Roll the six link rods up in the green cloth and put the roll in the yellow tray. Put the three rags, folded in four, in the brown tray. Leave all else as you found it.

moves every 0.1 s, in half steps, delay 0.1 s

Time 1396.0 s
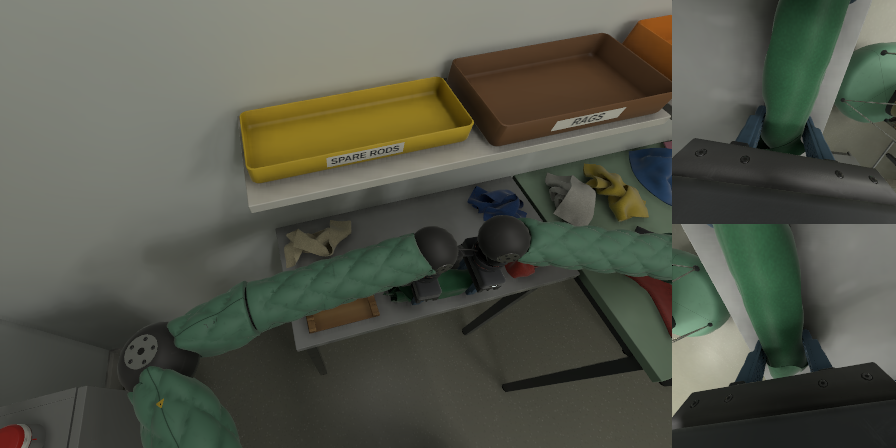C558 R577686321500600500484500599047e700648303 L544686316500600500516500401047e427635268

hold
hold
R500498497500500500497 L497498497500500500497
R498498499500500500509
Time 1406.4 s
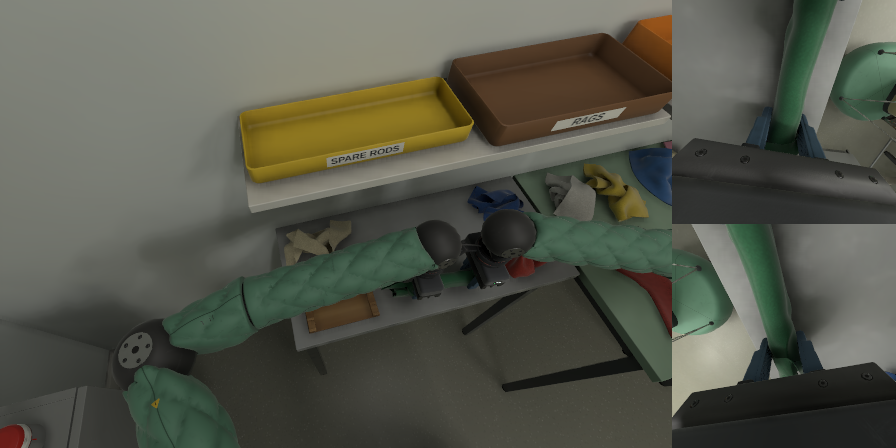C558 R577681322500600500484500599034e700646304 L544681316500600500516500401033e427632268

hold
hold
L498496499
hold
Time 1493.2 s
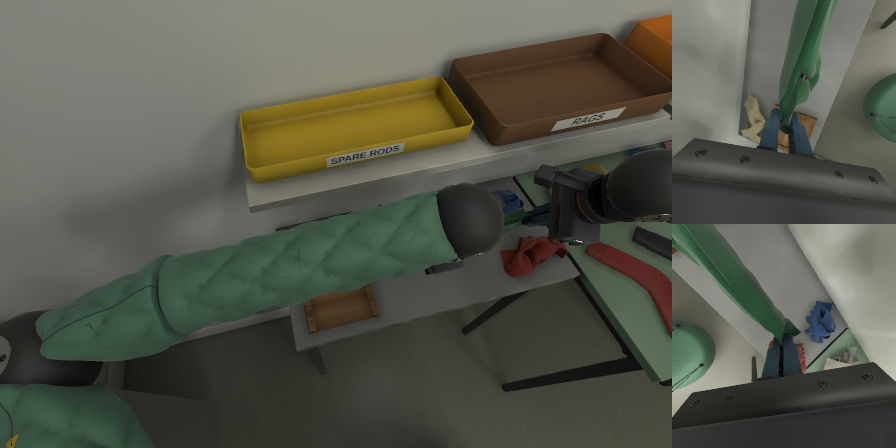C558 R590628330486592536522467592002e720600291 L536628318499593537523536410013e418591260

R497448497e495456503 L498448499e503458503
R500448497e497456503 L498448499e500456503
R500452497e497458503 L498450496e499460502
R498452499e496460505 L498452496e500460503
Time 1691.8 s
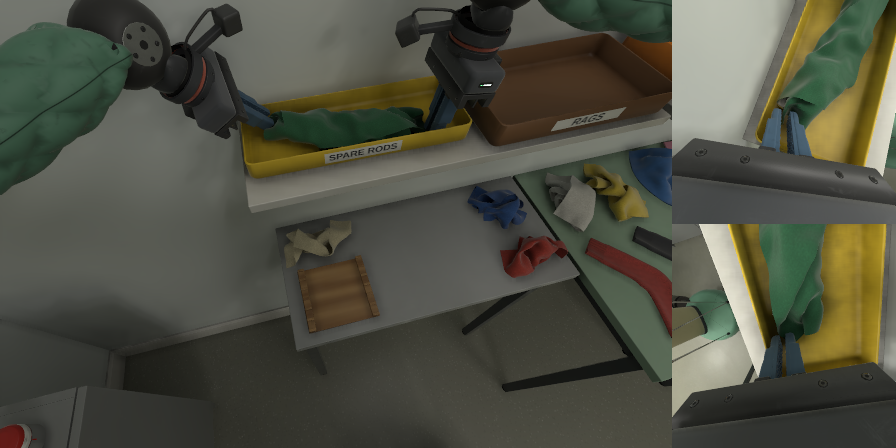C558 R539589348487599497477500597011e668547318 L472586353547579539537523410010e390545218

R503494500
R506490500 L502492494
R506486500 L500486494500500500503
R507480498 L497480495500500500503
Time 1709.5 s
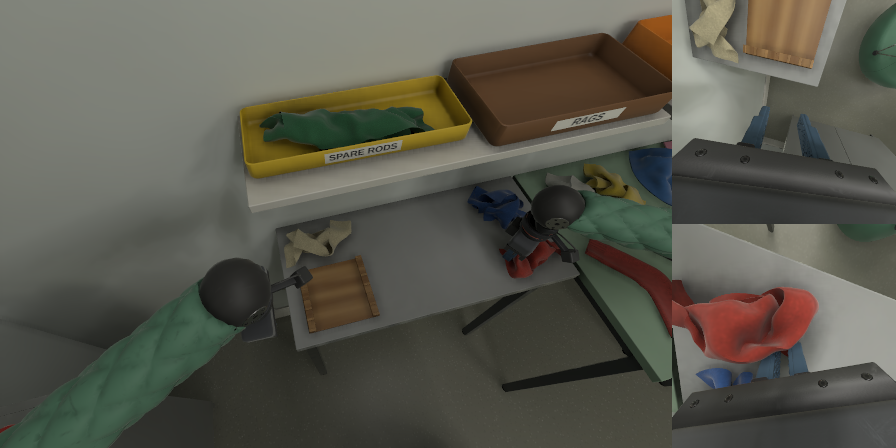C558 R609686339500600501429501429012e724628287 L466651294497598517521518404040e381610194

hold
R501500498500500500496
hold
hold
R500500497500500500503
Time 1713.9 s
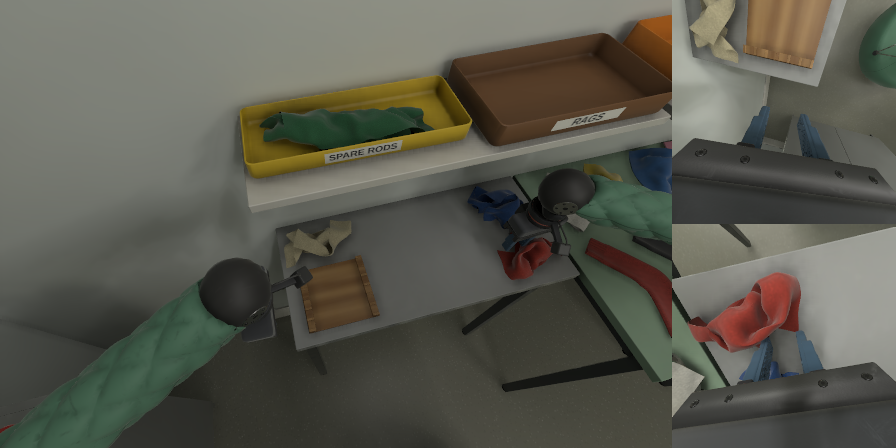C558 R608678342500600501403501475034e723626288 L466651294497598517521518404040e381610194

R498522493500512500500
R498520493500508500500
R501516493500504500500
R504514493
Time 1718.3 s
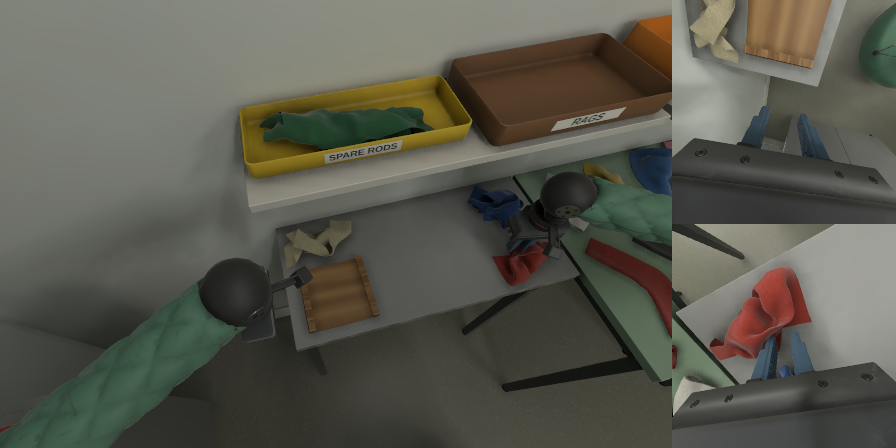C558 R610676340500600501400500501020e724624287 L466651294497598517521518404040e381610194

R507480498500534500500
R507486498500532500505
R507490498500532500500
R507492495500534500500
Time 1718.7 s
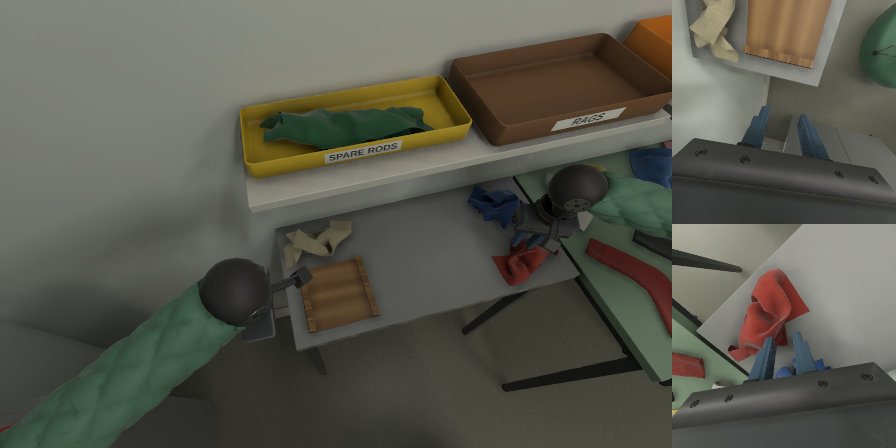C558 R611672340501600500403501525025e725624286 L466651294497598517521518404040e381610194

R507494495500534500500e499498502
R508492497502536501505e500494500
R508492497502536501500
R510494495500536500500
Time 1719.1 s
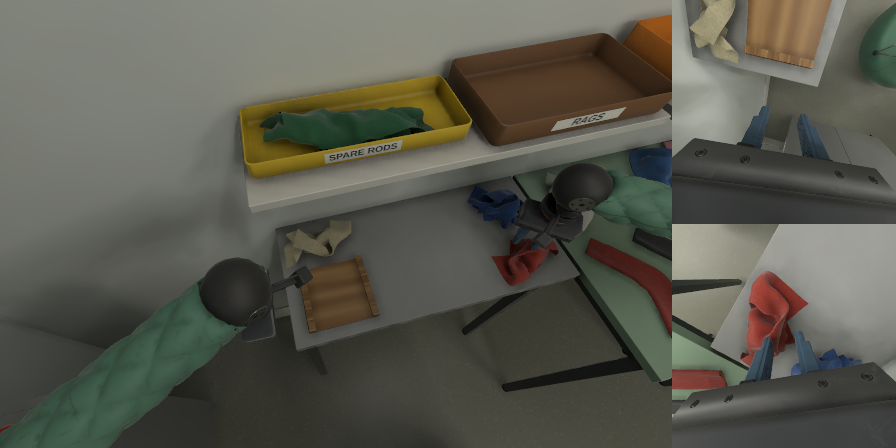C558 R612671340501600501411500545030e726623285 L466651294497598517521518404040e381610194

R510494495500532500500
R508494497500532500505
R507494495500530500500
R507496495500528500500
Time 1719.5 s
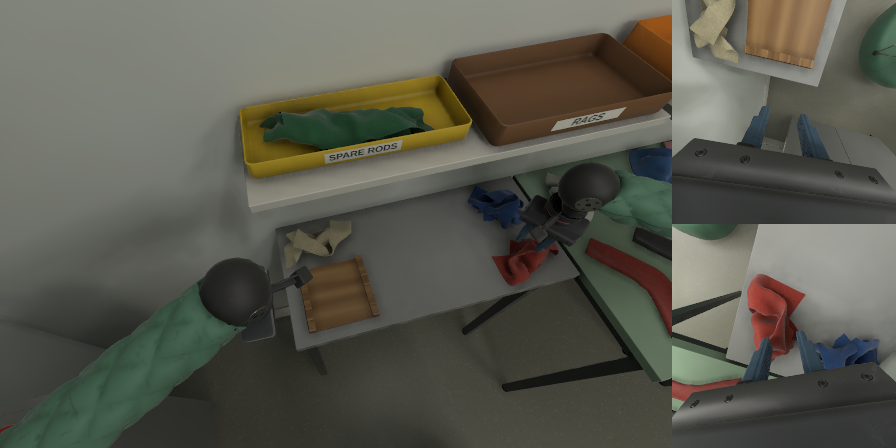C558 R614670339501600501425500566035e727623284 L466651294497598517521518404040e381610194

R507496495500524500500
R505496497500522500505
R504496495500520500500
R503496497500514500500
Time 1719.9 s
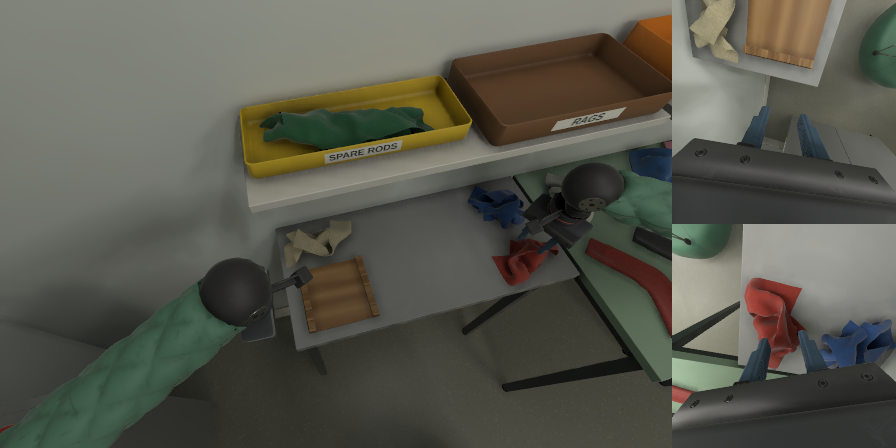C558 R615670338501600501439500580040e728623283 L466651294497598517521518404040e381610194

R503496497500508500500
hold
hold
hold
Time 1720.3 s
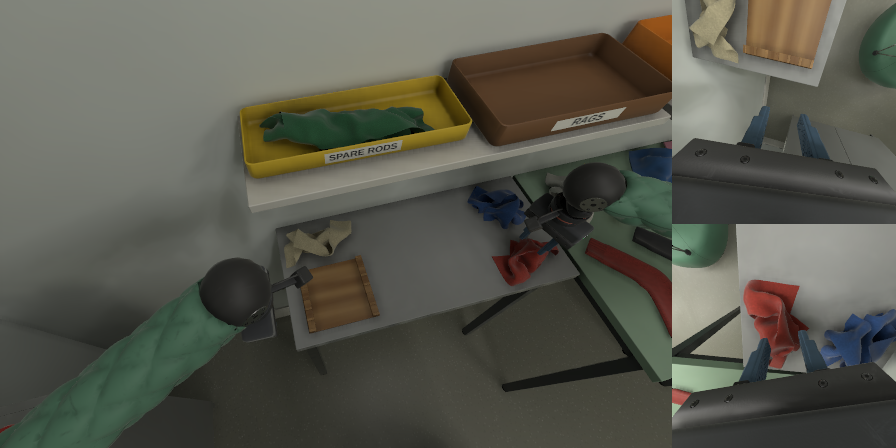C558 R615670338501600500444500583040e728623283 L466651294497598517521518404040e381610194

R492502493500508500497
R485506490500518500496
R479508487502524501500
R478510486502526501500e484504515
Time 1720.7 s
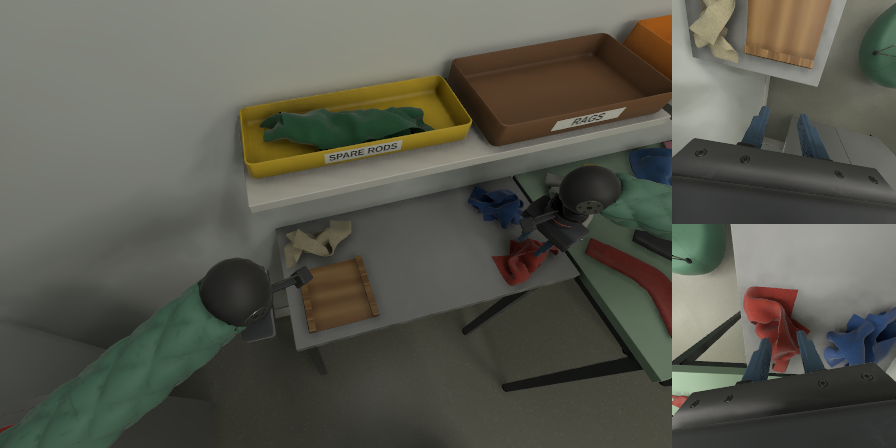C558 R613671337501600500451500587036e727624284 L466651294497598517521518404040e381610194

R481512486500522500500
R484512488500520500497
R489516491500514500500
R494520495500510500500
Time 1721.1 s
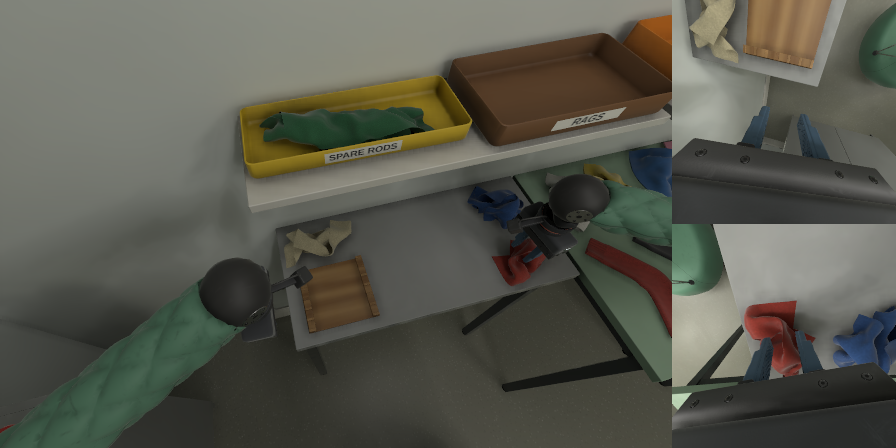C558 R609674335501600501465500594033e725624286 L466651294497598517521518404040e381610194

R498526496500506500500
R500526497500506500497
R500522497
R498514499
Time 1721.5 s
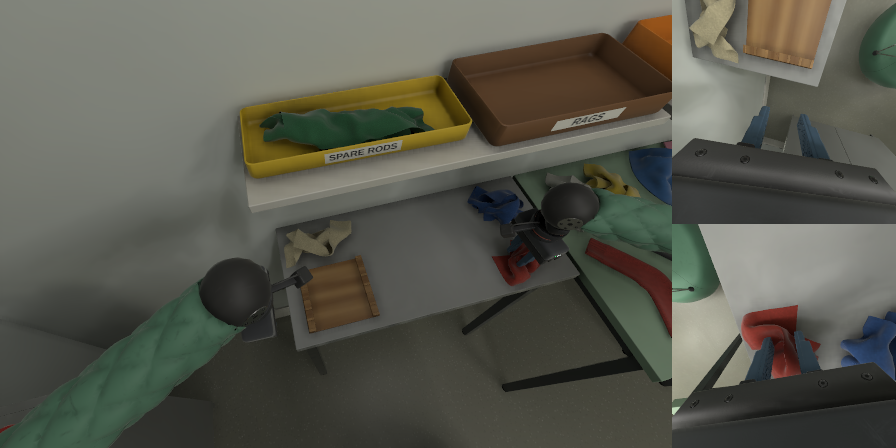C558 R609680334501600500470500595030e725627286 L466651294497598517521518404040e381610194

R500506500502502501500
R501500498
hold
R501498498500500500492
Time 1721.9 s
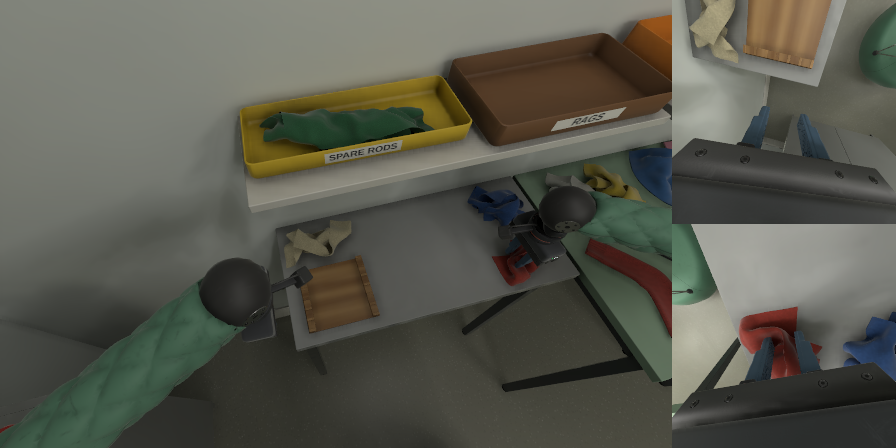C558 R608681334500600501471499596030e725628286 L466651294497598517521518404040e381610194

hold
hold
hold
R500496497500500500490
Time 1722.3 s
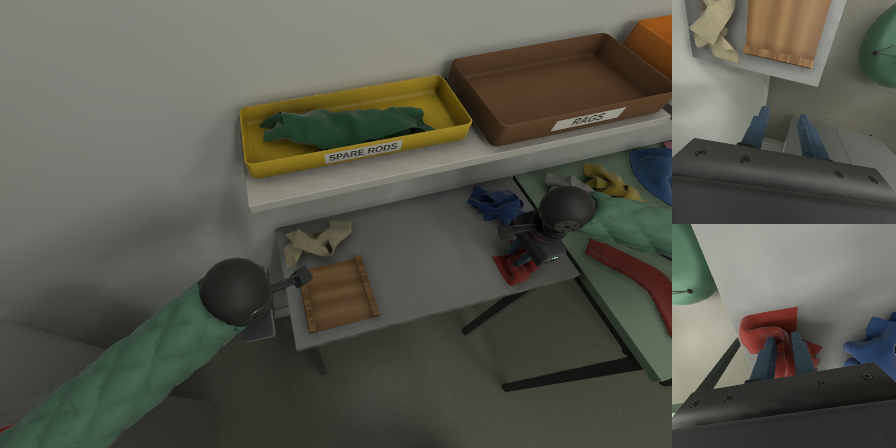C558 R608681334500600501471499596022e725628286 L466651294497598517521518404040e381610194

R500496497500500500490
hold
R501498498
R501498498500500500495
hold
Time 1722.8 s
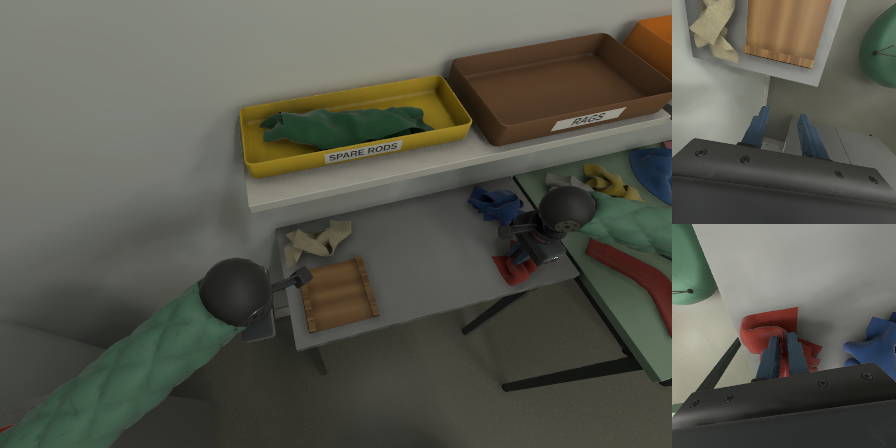C558 R608681334501600501471500596004e725628286 L466651294497598517521518404040e381610194

R501498498500500500504
hold
R501498498500500500495
hold
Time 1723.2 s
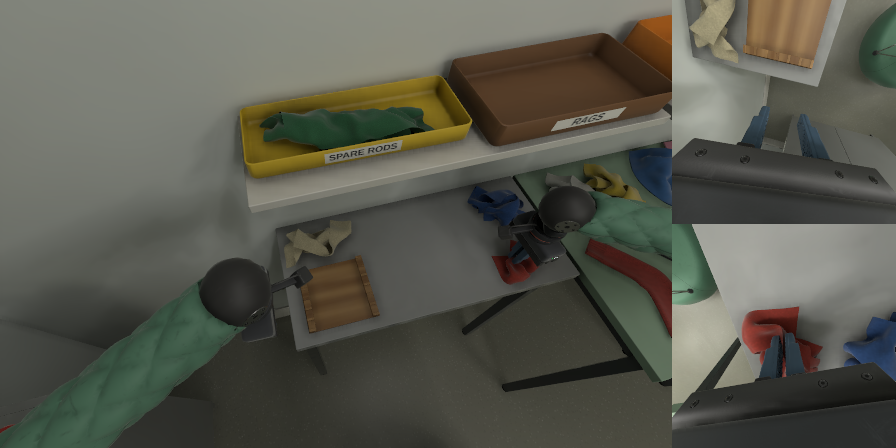C558 R608681334501600501471500596006e725628286 L466651294497598517521518404040e381610194

hold
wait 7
R498482496502500504500 L514494502501500496500
R497466495503502505500 L527492505504500490500
R495452493505504507500 L539490507505500485500
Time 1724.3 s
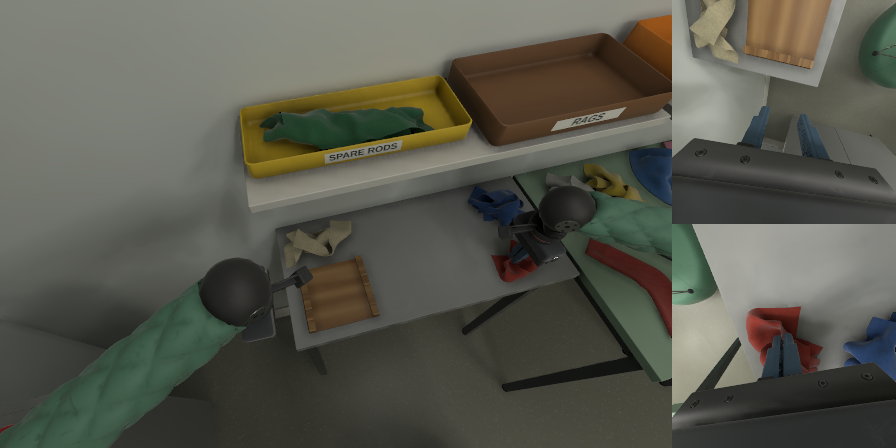C558 R608679334499600501471499596002e726627285 L468651294499598518521518404040e381611195

R494446492505504507500 L543490508504500483500
R494442492506504508500 L547488509504500480500
R492440493506504508500e503478500 L550488512504500477500
R491438492506504508500 L556486512505500476500
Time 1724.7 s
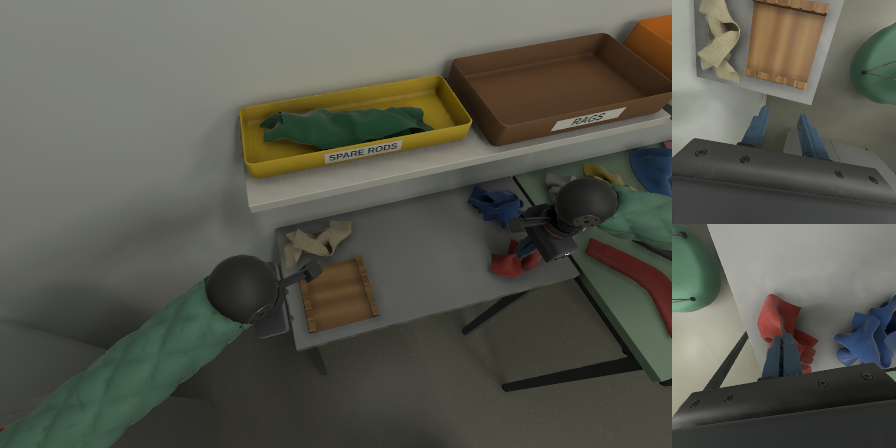C558 R607670333495600505474494596002e727625284 L475649296510597520523518404040e381612197

R489438491505504510500 L559484514507500474500e509506521
R486440488504504511500 L562484514505500473500e504508522
R482438490505502512500 L562484514506502471500e507510522
R478436489505502512500 L565486514506502471500
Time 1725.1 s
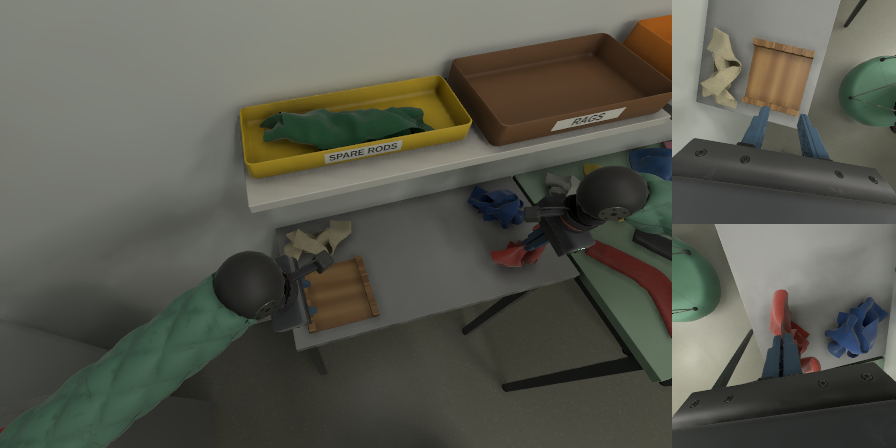C558 R605658331489599509477489597002e728620283 L487647299527593524527517405040e382612200

R474432488504504514500 L565484514506500471500
R471428485503504515500 L566482515506500471500
R468428485503504515500 L565482514506500471500
R465428486504502517500 L562482514508500472500
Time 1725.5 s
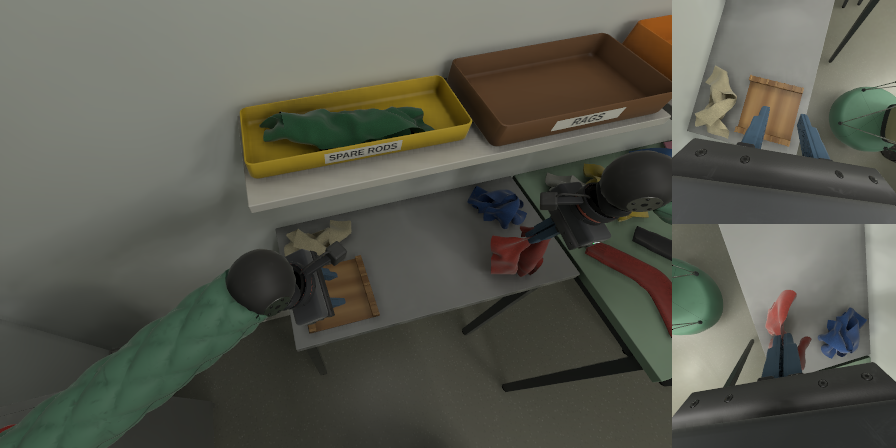C558 R599644329479597512480484597002e728617284 L501644303545585527529515406040e384615204

R463428484504502517500 L559482514508500472500
R462428483501502517500e484484515 L559482514507500474500e507516525
R463432484501502517500e484484515 L556482512505500476500
R465438486503502515500e484486515 L550484509504500477500
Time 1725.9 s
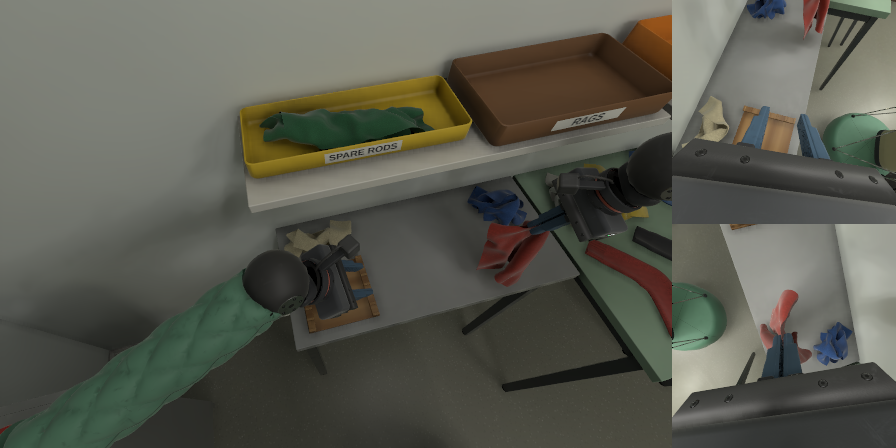C558 R592630326469594514484480597002e725613286 L513641306560574531532513406040e385619209

R468442485504502514500 L546486508506500478500
R469446487502502513500 L540486508506500481500
R474450488501502511500 L536488507504500483500
R479460490502502510500 L529490506503500484500
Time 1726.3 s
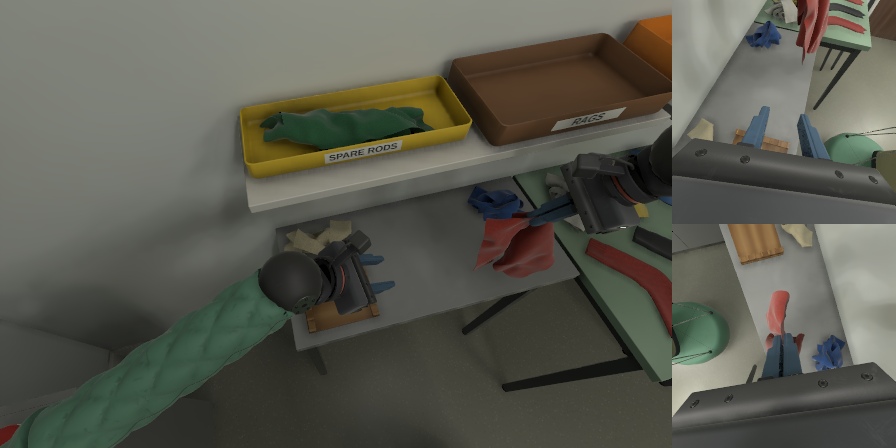C558 R585618324460590516488477597002e723610289 L523638308570563533534512407040e387622213

R484470491501502508500 L524490505502500489500
R490482494 L514492502502500494500
hold
R501496498502500501500 L500498497
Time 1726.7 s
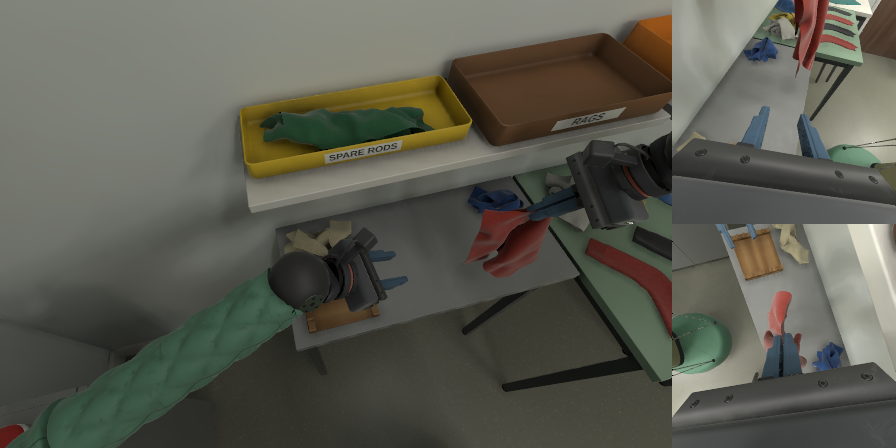C558 R581612323455588517490477597002e721609290 L528637310575556534535510407040e388625215

hold
hold
R500498497
hold
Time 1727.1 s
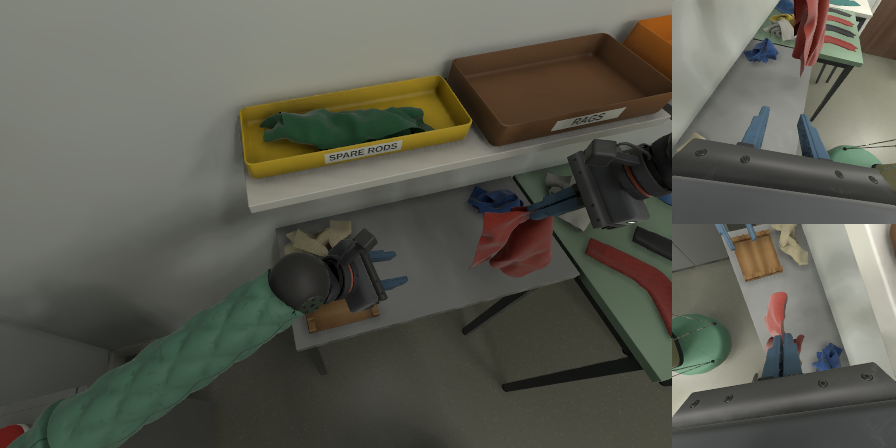C558 R581612323455587517490476597002e721609290 L528637310575556534535510407040e388625215

L498498499
R497498497
L498498499
hold
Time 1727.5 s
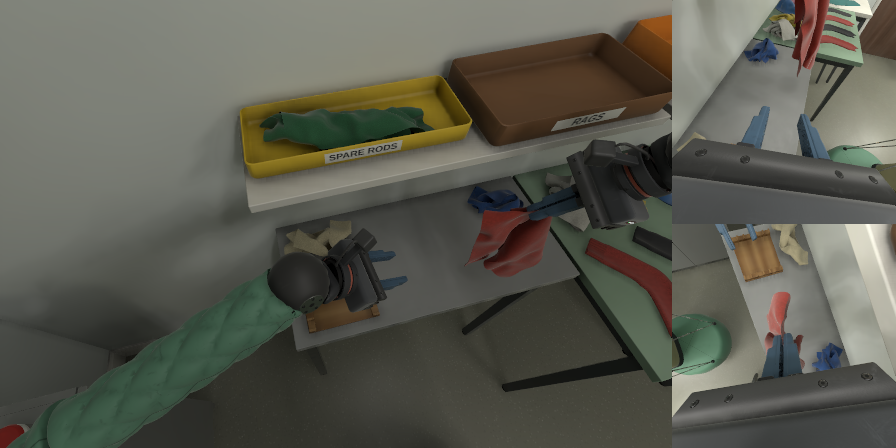C558 R581612322455587517490476597002e721609290 L528637310575556534535510407040e388625215

hold
hold
hold
hold
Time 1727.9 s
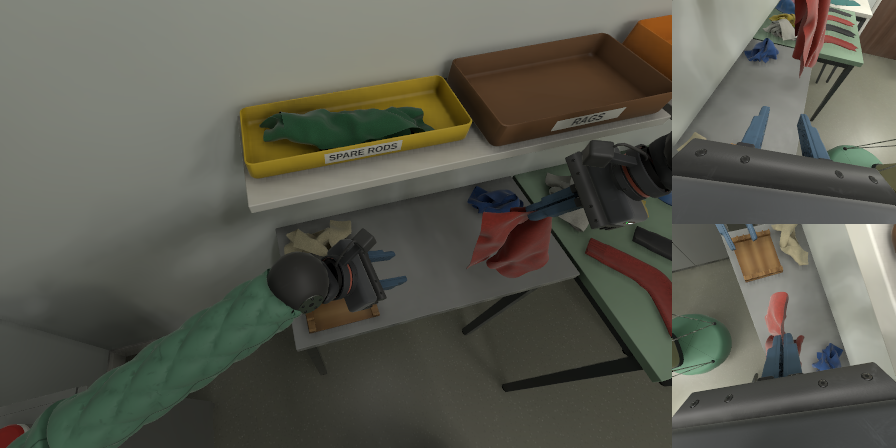C558 R581612322455587517490476597002e721609290 L527637310575556534535510407040e388625214

L501498498
hold
hold
hold
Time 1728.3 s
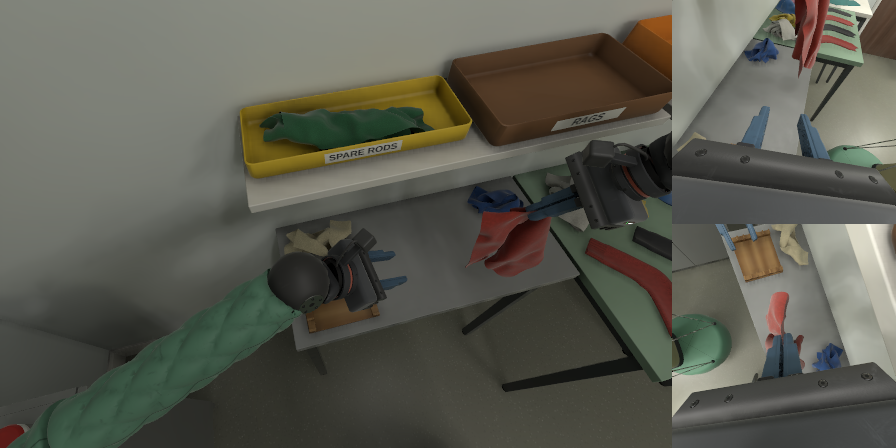C558 R581612322455587517490476597002e721609290 L528637310575556534535510407040e388625215

hold
hold
hold
hold
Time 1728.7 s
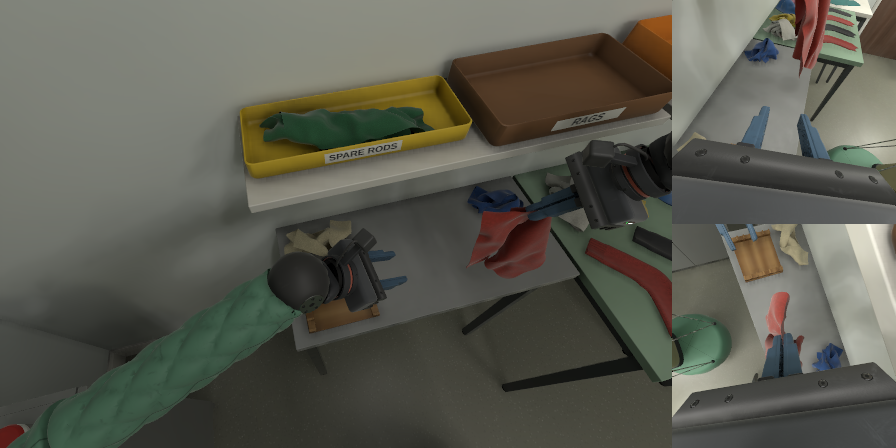C558 R581612322455587517490476597002e721609290 L528637310575556534535510407040e388625215

hold
hold
hold
hold
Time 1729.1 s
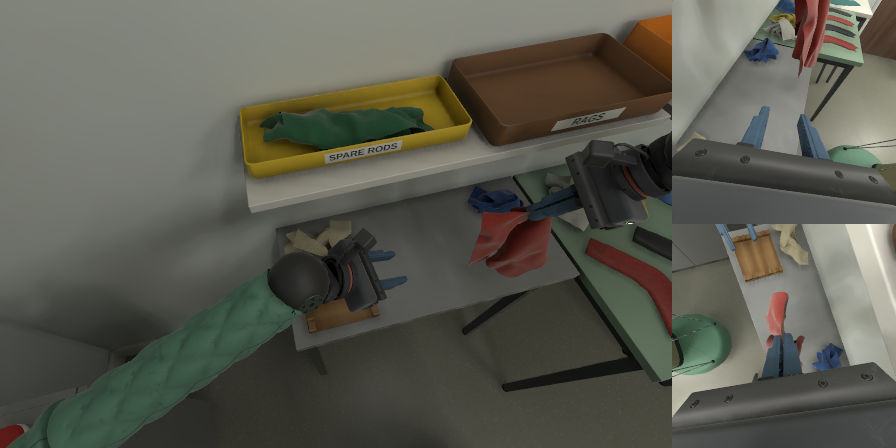C558 R581612322455587517490476597002e721609290 L528637310575556534535510407040e388625215

hold
hold
hold
hold
